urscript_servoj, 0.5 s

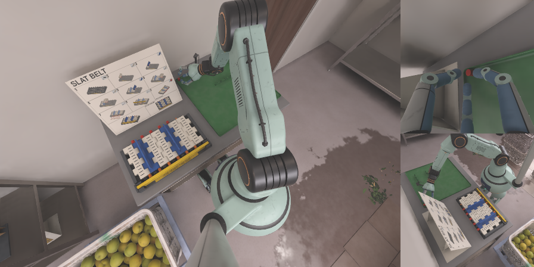R joints 23 50 93 97 49 35, 624 -87 841, 64 51 -57, -43 -37 -82, 27, tips 0 -22 146, 19 11 146, -19 11 147. Torso joints 258. Base. Head -34 68. Camera 22 178 1481, 32 -21 -92, -55 -83 0
servoj([0.4018, 0.8679, 1.6288, 1.6950, 0.8571, 0.6103])
rq_move(206)
set_thumb([0.000, -0.022, 0.146])
set_index([0.019, 0.011, 0.146])
set_middle([-0.019, 0.011, 0.147])
set_torso([0.258])
set_base([0.000, 0.000, 0.0000])
set_head([-0.5883, 1.1808])

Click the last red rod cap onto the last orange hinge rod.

servoj([0.3902, 0.8823, 1.6118, 1.7035, 0.8525, 0.6356])
set_thumb([0.000, -0.021, 0.146])
set_middle([-0.019, 0.011, 0.146])
set_head([-0.5860, 1.1798])
